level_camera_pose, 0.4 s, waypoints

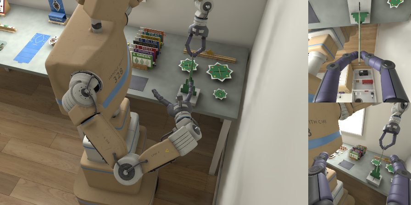R 72 903 817, -19 7 98, 98 -5 19, 126, tips 0 -74 146, 0 74 147. L 184 982 1107, -14 94 -32, 94 2 -34, 0, tips 0 7 145, 0 -7 146. Base. Camera 1293, 0 77 64, 100 0 0
R518726454481507598598495519126t500500500i500500500 L546746527486594468594502466000t500500500i500500500 B500500500

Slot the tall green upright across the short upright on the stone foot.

L546759527t500488494i500517491
